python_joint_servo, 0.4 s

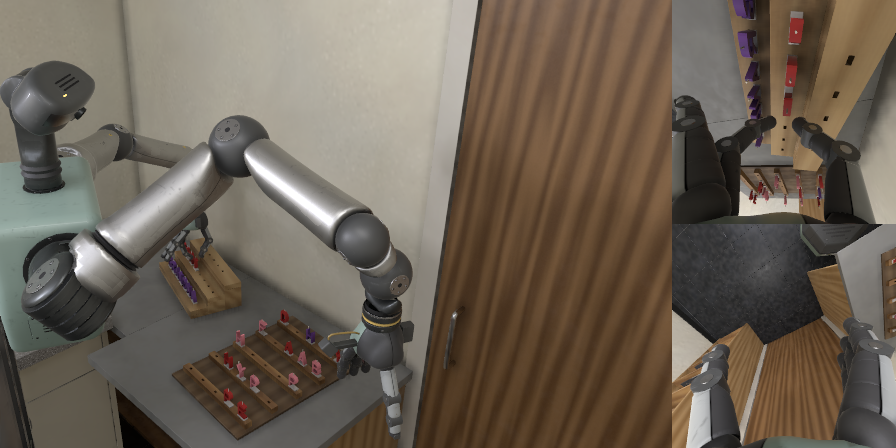R joints 128 -11 112 97 72 35 95, 502 -451 1297, 0 0 -100, 0 100 0, 126, tips 0 -75 145, 23 74 147, 0 74 147, -23 74 147. L joints 80 70 -111 54 -66 25 -96, 434 633 983, -3 -20 -98, 99 12 -5, 18, tips 0 19 145, 23 -96 135, 0 -17 147, -23 -98 133. Torso joints 930. Base. Camera 101 -1130 2006, 38 81 -45, 92 -40 5
right.servo_j([2.234, -0.186, 1.952, 1.692, 1.249, 0.614, 1.662])
right.gripper.move(0.126)
right.move_thumb(0.000, -0.075, 0.145)
right.move_index(0.023, 0.074, 0.147)
right.move_middle(0.000, 0.074, 0.147)
right.move_ring(-0.023, 0.074, 0.147)
left.servo_j([1.390, 1.218, -1.938, 0.950, -1.153, 0.442, -1.667])
left.gripper.move(0.018)
left.move_thumb(0.000, 0.019, 0.145)
left.move_index(0.023, -0.096, 0.135)
left.move_middle(0.000, -0.017, 0.147)
left.move_ring(-0.023, -0.098, 0.133)
torso.move(0.930)
base.move(0.000, 0.000, 0.000)

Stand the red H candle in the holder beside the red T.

right.servo_j([2.233, -0.185, 1.954, 1.689, 1.249, 0.615, 1.664])
left.servo_j([1.427, 1.347, -1.833, 1.389, -1.184, 0.207, -1.357])
left.gripper.move(0.017)
left.move_index(0.023, -0.102, 0.130)
left.move_ring(-0.023, -0.102, 0.129)
